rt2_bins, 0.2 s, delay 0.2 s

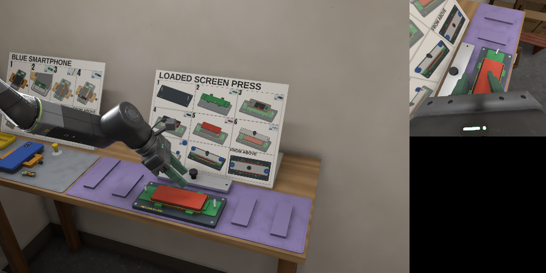R 555 -206 80, 37 -47 -80, -79 -62 0, 45. Base. Camera -33 -709 677, 69 50 -52, 57 -82 -3

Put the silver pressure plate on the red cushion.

0 135 130 129 129 129 156 151 128 128 128
